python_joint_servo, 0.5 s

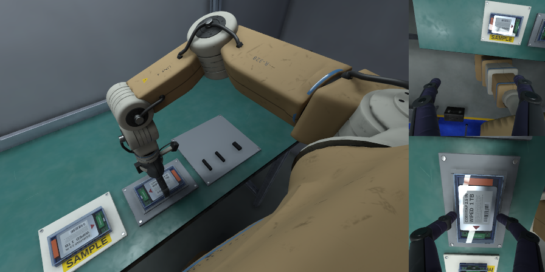R joints 93 15 -114 95 -67 0 -2, 375 -155 37, 0 0 -100, -99 15 0, 71, tips 0 -44 146, 0 43 147. L joints 136 32 -106 131 -71 35 -81, 283 214 272, 0 0 -100, 0 -100 0, 126, tips 0 75 146, 0 -74 147. Torso joints 567. Base. Camera 74 -55 577, 47 -47 -75, -70 -71 0
right.servo_j([1.619, 0.255, -1.986, 1.650, -1.165, 0.006, -0.033])
right.gripper.move(0.071)
right.move_thumb(0.000, -0.044, 0.146)
right.move_index(0.000, 0.043, 0.147)
left.servo_j([2.376, 0.566, -1.853, 2.289, -1.243, 0.603, -1.414])
left.gripper.move(0.126)
left.move_thumb(0.000, 0.075, 0.146)
left.move_index(0.000, -0.074, 0.147)
torso.move(0.567)
base.move(0.000, 0.000, 0.000)

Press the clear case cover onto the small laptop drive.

right.servo_j([1.652, 0.266, -1.964, 1.684, -1.191, 0.027, -0.012])
right.gripper.move(0.099)
right.move_thumb(0.000, -0.059, 0.146)
right.move_index(0.000, 0.058, 0.147)
left.servo_j([2.376, 0.566, -1.853, 2.289, -1.242, 0.603, -1.413])
